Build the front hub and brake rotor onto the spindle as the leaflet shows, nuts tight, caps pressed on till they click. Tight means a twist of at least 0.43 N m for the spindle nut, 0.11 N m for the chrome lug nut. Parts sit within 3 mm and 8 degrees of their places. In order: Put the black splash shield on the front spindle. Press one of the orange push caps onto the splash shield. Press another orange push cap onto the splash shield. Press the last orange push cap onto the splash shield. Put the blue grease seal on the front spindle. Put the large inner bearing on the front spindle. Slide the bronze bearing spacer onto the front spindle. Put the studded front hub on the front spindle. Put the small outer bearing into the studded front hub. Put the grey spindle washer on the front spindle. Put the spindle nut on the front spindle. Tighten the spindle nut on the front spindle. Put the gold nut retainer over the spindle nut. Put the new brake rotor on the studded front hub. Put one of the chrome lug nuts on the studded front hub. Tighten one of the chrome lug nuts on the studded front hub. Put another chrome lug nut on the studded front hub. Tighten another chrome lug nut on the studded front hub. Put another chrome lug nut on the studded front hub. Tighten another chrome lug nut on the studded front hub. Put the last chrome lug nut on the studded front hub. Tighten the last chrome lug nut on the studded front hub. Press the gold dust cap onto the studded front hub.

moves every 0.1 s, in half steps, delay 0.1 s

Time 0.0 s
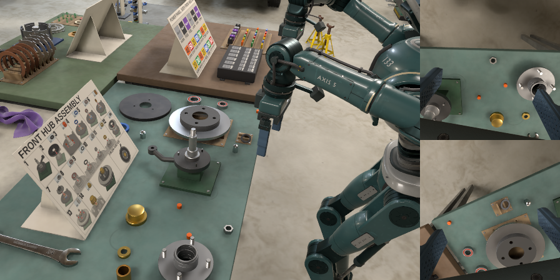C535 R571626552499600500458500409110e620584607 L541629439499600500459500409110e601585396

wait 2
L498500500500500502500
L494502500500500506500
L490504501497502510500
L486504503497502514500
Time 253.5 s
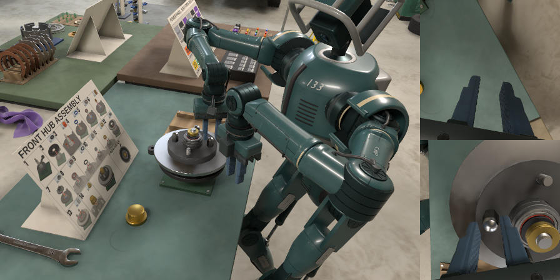C535 R508669498500600500403500474025e494612571 L522652431500600500556500417025e568606372

R500500500498382500500
R500500500498380500500
R500500500500380500500
R500500500500382500500e500502498
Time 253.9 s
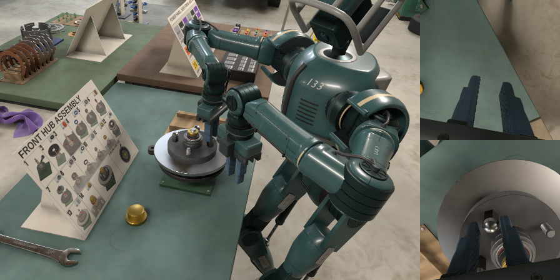C535 R508669498500600500468500405025e494614571 L522652431500600500556500417025e568606372

R500502498500382500500
R500506500500380500500
R500512500498382500500
R500522500498382500500e500510500
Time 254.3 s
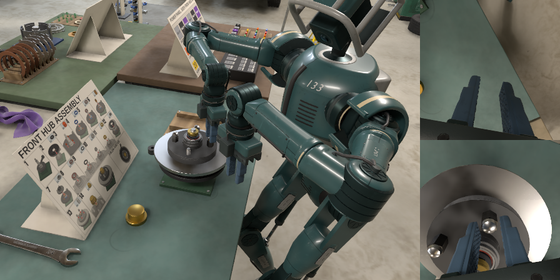C535 R508670498500600500552500415025e494616571 L522651431500600500556500417025e568606372

R500524500500390500500
R502516500500430500500
R500506500500474500475
hold
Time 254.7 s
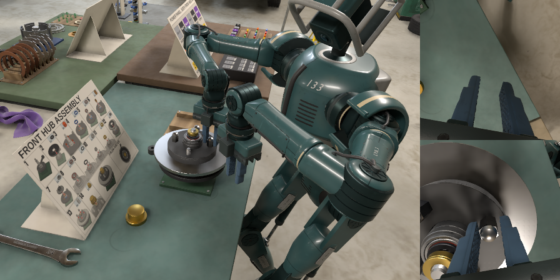C535 R508674498500600500588500453020e494618571 L522652431500600500556500417025e568606372

hold
hold
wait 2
R500500498500550500500
R500500498500598500500
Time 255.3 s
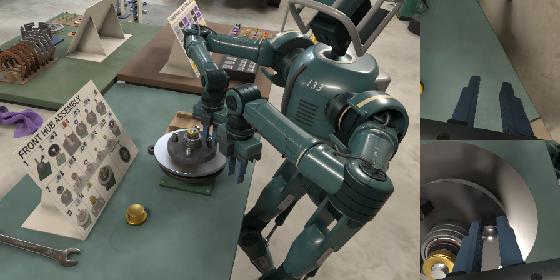C535 R508674498500600500586500450018e494618571 L522652431500600500556500417025e568606372

R500500500500618500500
R500500500502620500500e500492500
R500500500502618500500
R500500500502618500500
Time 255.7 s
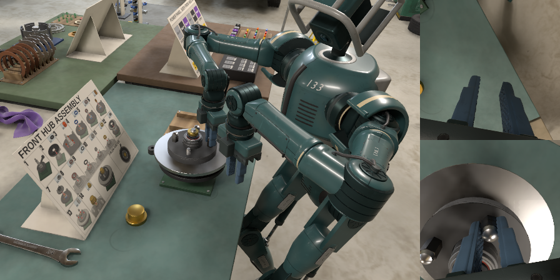C535 R508674498500600500519500402018e494617571 L522652431500600500557500417025e568607372

R500500500502620498500
R500500500502620498500
R500500500502618498500
R500500500502618498500e500490498
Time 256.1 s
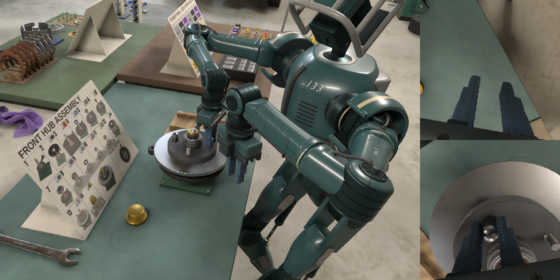C535 R508674498500600499437499422018e494617571 L522651431500600500556500417025e568607372

R500500500502620498500
R502500500502620498500
R502500500502620498500
R502500500502618498500
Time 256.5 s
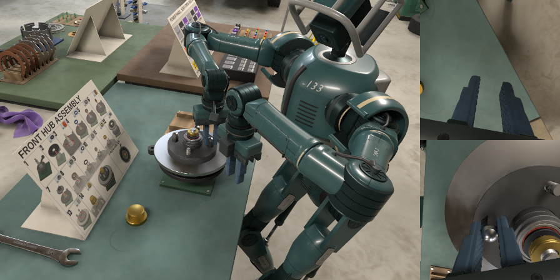C535 R508674498499600499400499498018e494616571 L522652431500600500556500417025e568607372

R502500500502618498500
R502500500502618498500e500490498
R502500500502620498500
R502500500502618498500
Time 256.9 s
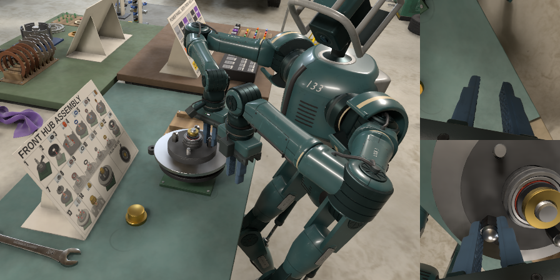C535 R508674498499600499434500575018e494615571 L522652431500600500556500417025e568607372

R502500500500620496500
R502500500500618496500
R502500500500618498500
R502500500500618498500
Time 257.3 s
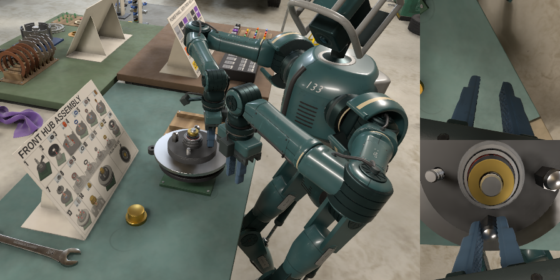C535 R508674498499600500516501599018e494615571 L522651431500600500556500417025e568607372

R502500500500620498500e500490498
R502500500500612498500
R502500498500568498500
R502500498500526498500
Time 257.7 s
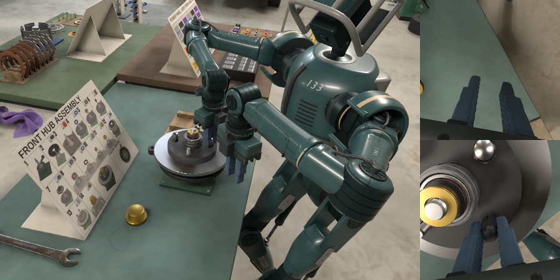C535 R508674498499600500583501556018e494613571 L522651431500600500556500417025e568606372

hold
hold
R502500500500500498510
R502500500500500498508
